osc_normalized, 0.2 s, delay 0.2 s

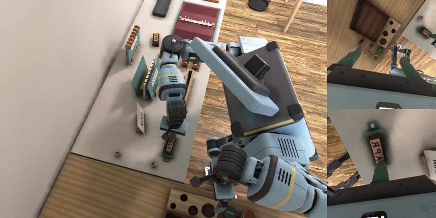R 409 32 50, 0 0 -100, 95 -31 0, 0. L 321 379 337, 0 0 -100, 0 -100 0, 110. Base. Camera 539 675 1238, -7 -55 -83, -100 5 5

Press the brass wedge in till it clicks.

[-0.029, -0.003, 0.223, 0.000, 0.000, 0.000, 0.27, 0.000, 0.000, 0.000, 0.000, 0.000, 0.000, -1.00, 0.000, 0.000, 0.000]
